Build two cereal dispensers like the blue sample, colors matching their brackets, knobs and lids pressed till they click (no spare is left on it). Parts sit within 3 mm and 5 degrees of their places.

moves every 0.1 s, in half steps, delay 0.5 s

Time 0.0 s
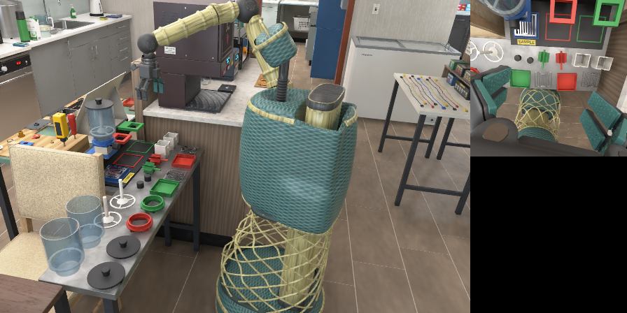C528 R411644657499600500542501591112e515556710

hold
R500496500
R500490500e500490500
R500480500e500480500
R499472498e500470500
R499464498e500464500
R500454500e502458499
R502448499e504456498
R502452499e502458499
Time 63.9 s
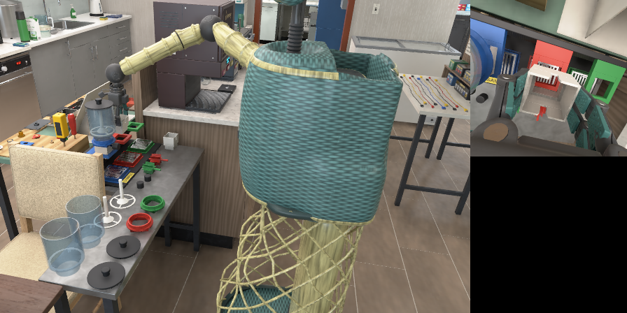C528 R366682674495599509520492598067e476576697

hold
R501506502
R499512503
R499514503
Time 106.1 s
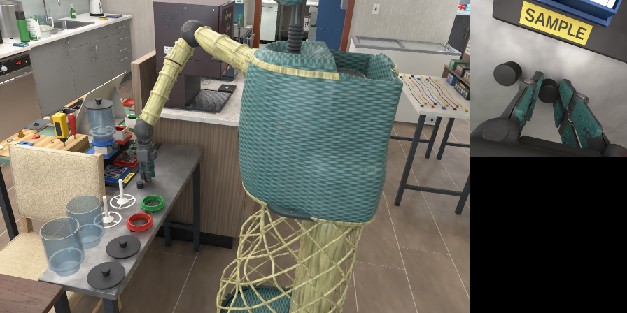C528 R406734633501600499519500598028e456579682

Re468474442
Re470478443
Re474480446
Re477484451
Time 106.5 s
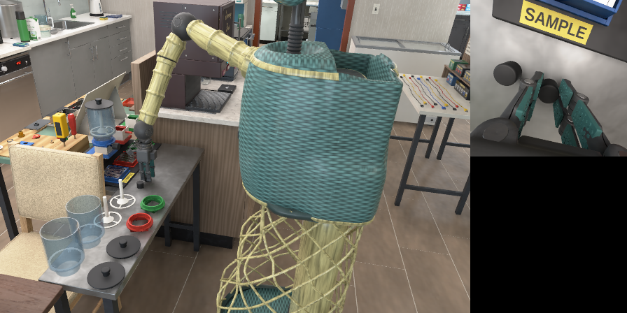C528 R406734633501600499519500598028e448570670

R502500499e479488455
Re481490458
Re483492464
Re485494467
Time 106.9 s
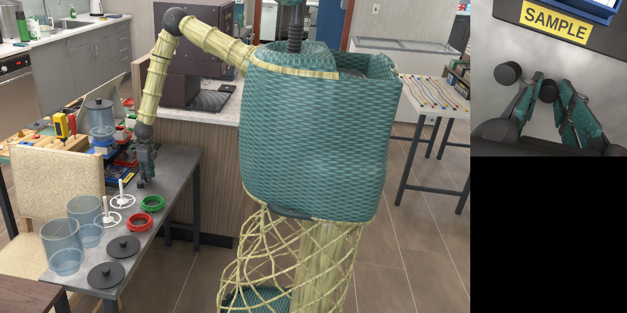C528 R406734633501600500519500598028e441564658

Re487498471
R501490502501500502500e492484468
R500464504502500508500
R499444516503500519500
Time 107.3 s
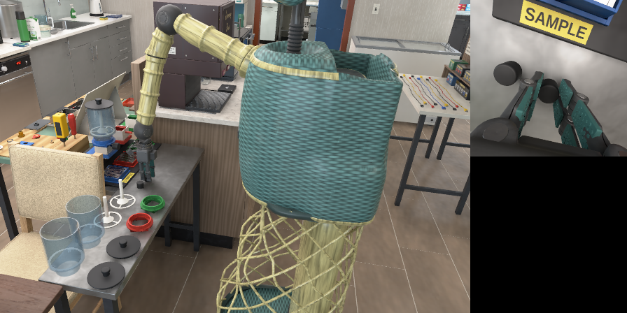C528 R406734633501600500519500598028e437561648

R502436542507500530500
R504438568508500541500e487448392
R501444594510502549500e483476412
R501450610511502555500
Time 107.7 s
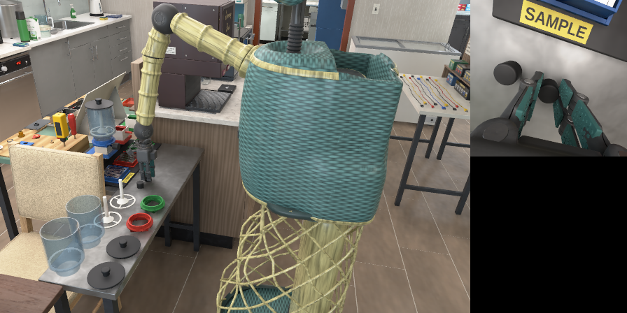C528 R406733634500600500519500598028e434559641

R502454612512500557500
R503456609512500557500
R503456605512500557500
R503458605513502559500e509546586
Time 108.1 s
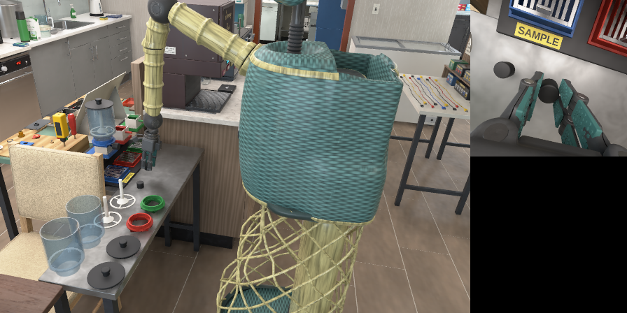C528 R406722640483599503518500598028e434546625

R504458608513502559500e518550603
R506456607512500557500e530552618
R505452610512500557500e540552624
R499458606511500555500e542556616
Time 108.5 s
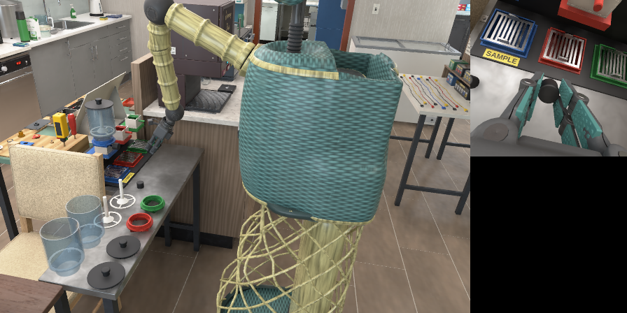C528 R406711662447584509518501598028e432549623

R487464592510502549500
R472476568507502539500
R456486541505500527500
R458494519504500516500
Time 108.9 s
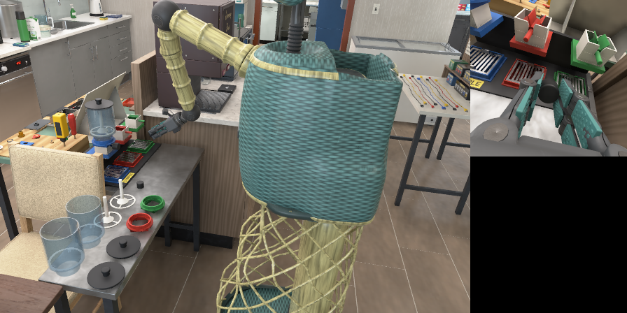C528 R407701685418555516519500598028e436557643

R478500505
R496500500
R499500498
hold
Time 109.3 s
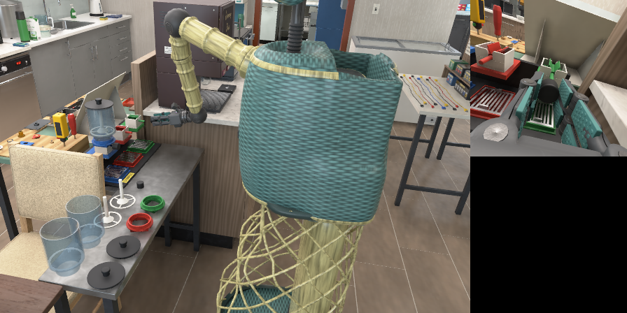C528 R404691707403518518519500598028e444567663

hold
hold
R499500498
hold
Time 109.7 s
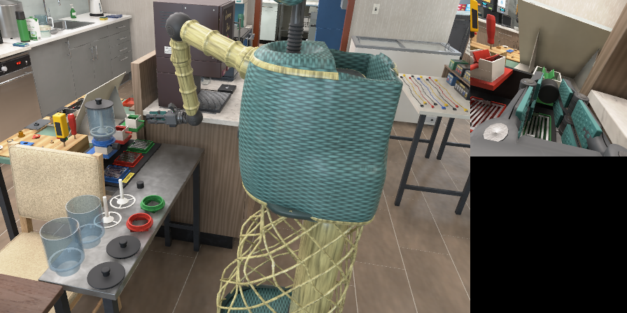C528 R399691710402510519519500598028e444570665

hold
hold
R498508496
R495518496
R494522497
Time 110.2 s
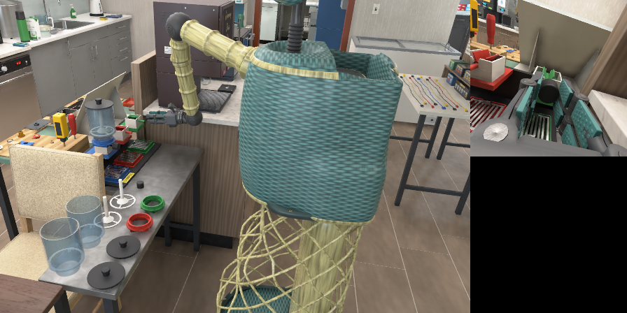C528 R398691710402511519519500598028e444570665

R491520500
R490512503
R489506501
R491502500
R493500499
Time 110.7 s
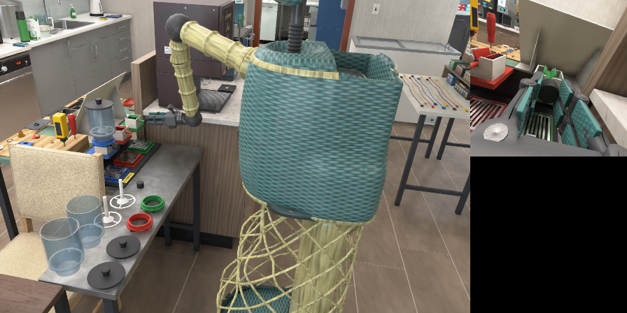C528 R398693709402511519519500598028e444572665

R496502500499500503500
R496504500500500504500
R496504500501500511500
R497502499503500514500
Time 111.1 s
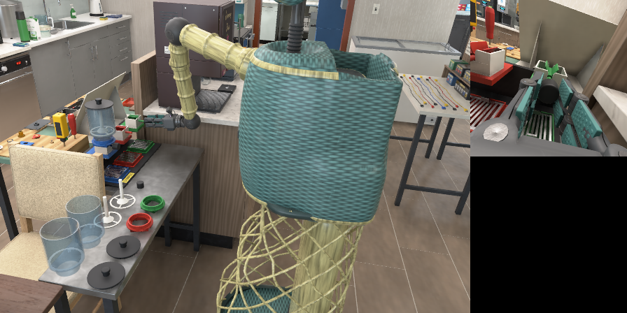C528 R395696710402510519519500598028e443575665

R497502499502500512500
R496500500502500508500
R494498501
R493498499
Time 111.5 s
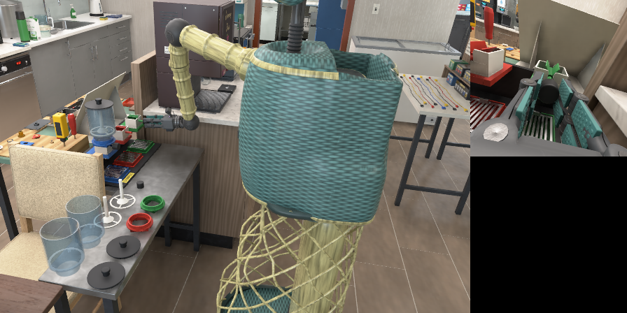C528 R394697710402509519519500598028e443577666

R495498498
hold
hold
hold
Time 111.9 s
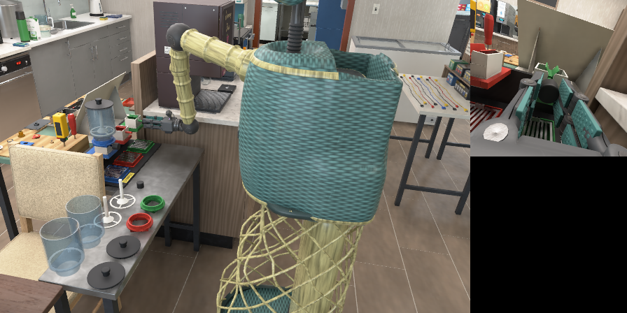C528 R393698710402500519519500598028e444582668

hold
hold
R502498499
hold
hold
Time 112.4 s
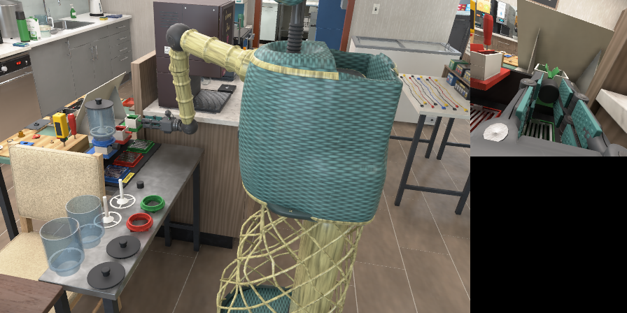C528 R392697710402500519519500598028e444582668

hold
R494498501
R486498503
R483498502
R487500500
R488500499
R487500500
hold
R488502502
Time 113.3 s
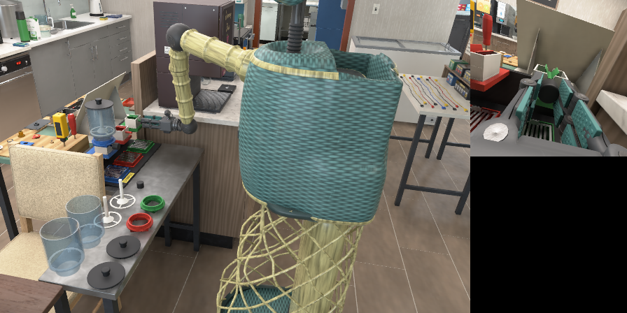C528 R391697711402500519519500598028e444582668

hold
hold
R493502499
R501502497
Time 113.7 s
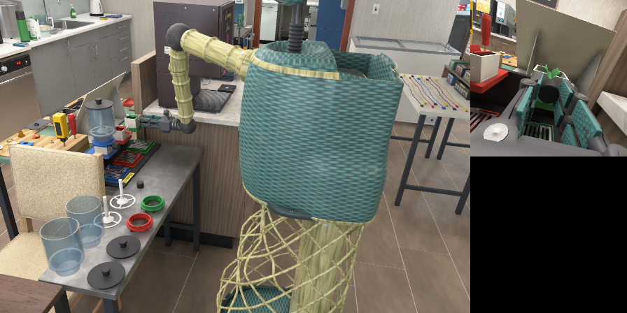C528 R390697711402500519519500598028e444582668

R504500498
R505500497
R506498499
R504498500500500500513
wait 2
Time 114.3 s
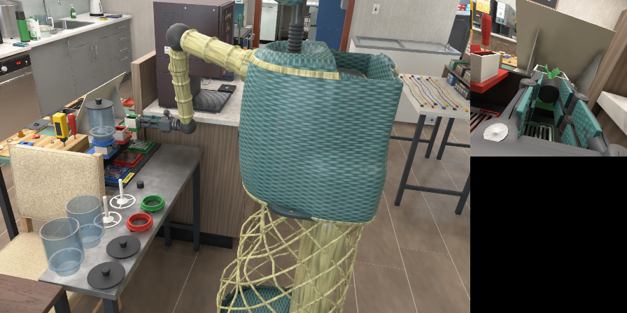C528 R390697711402500519519500598028e444582668

hold
hold
hold
R520498492
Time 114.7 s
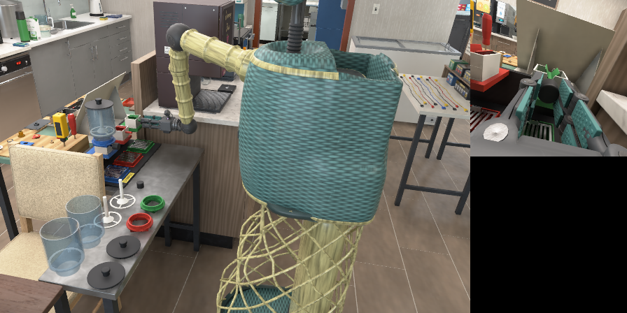C528 R391697711402500519519500598028e444582668

R542498485499500498504
R552502475498500488500
R548506457496498475508
R531512425494498463500
R514520398492500455507
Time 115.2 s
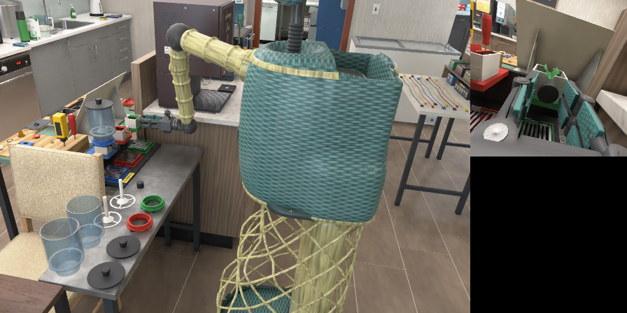C528 R391697711402500519519500598041e444582668

R503524381491500448500e456428390
R499526377489500445500e458426375
R497524377489500445500
R497524377490500442500
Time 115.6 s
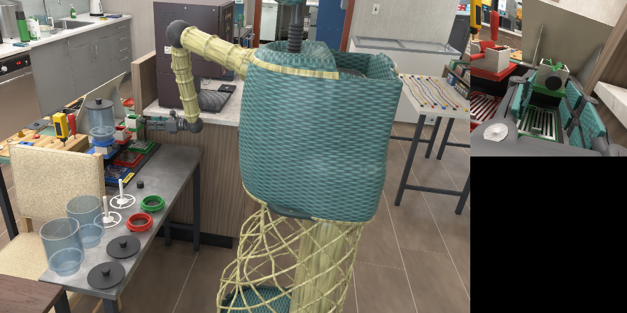C528 R401698706402510519519500598053e443577666

R497526377489500440500
R494524377489500440503
R494524377490500442500
R494524377490500442500
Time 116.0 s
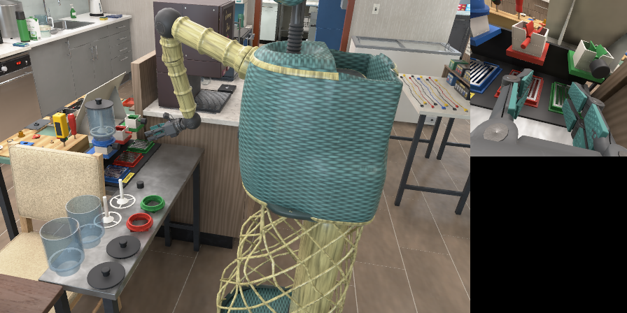C528 R402704682412544517519500598060e435563645

R496524376487500441500
R496524376488498443500
R496532392491498448500
R496540414490500455500
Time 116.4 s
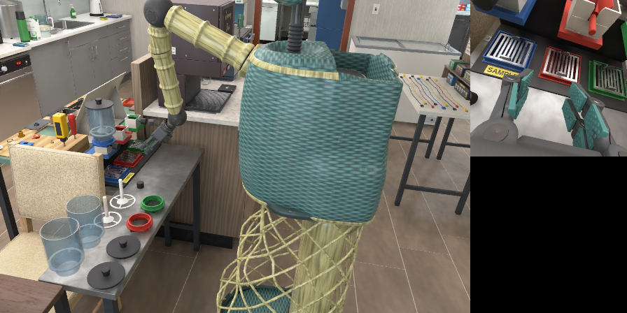C528 R402709660433574513519500598060e431549620

R498550445491500466500
R500552473495500478500
R499534489496500488500
hold
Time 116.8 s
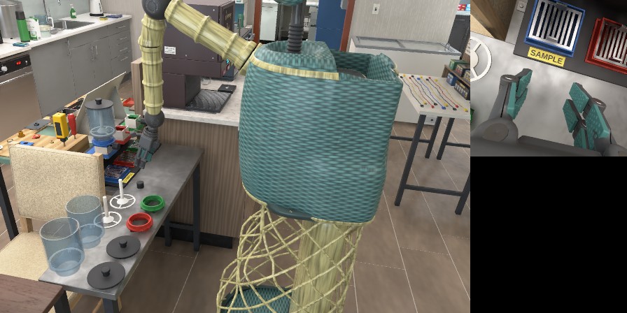C528 R401715631474596505519500598063e433542612

hold
hold
hold
hold
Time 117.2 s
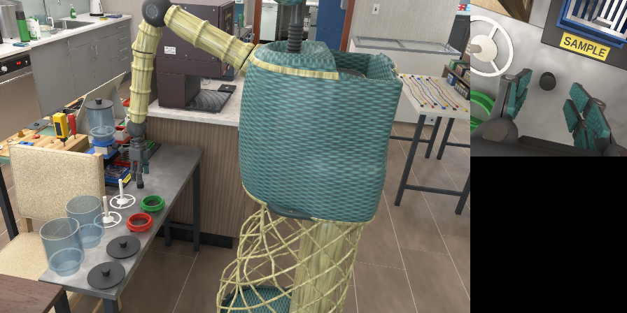C528 R401725618499600501519499598063e430551620

R500500500
R500500500
hold
hold
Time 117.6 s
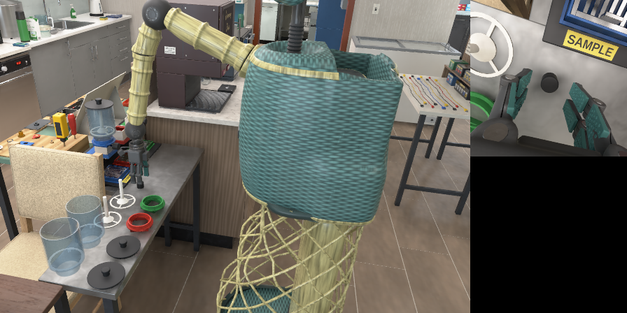C528 R401726618500600500519500598063e430553622

R498514501500500500481
R496528502499500498500
R496534502
R498532501
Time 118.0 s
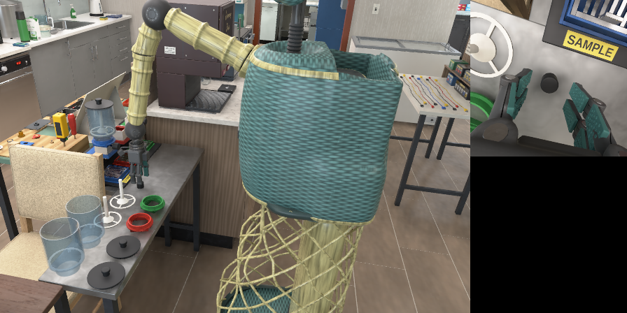C528 R400727618500600500519500598063e430553622

R500518500
hold
hold
R502500499500500500491
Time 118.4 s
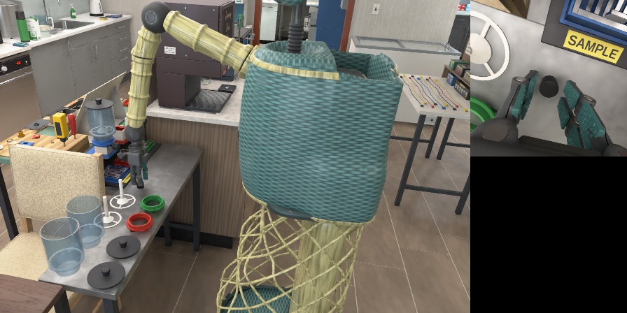C528 R400730618501600500519500598044e429556623

hold
hold
hold
R500498500500500500465
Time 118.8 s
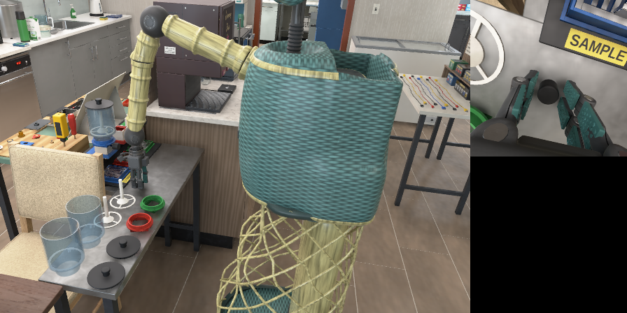C528 R400734618501600500519500598044e428560623

hold
hold
hold
hold
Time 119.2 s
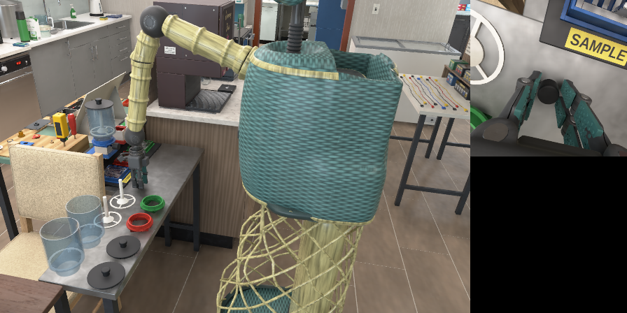C528 R400734618501600500519500598035e428560623

hold
R500476500501500506500
R500450504503500514500
R500434522506500529500
R500432543509500543500
R500440561511500551500e502460400
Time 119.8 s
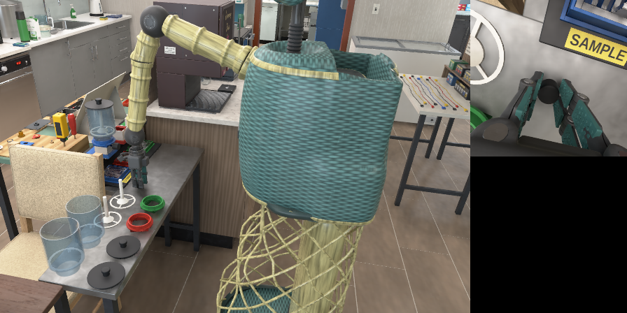C528 R400734618501600500519500598029e428560623

R499448572512500553500e493490409
R499454575512500553500e486512435
R499454575512502553500e484528465
R500456574511502555500e482538496
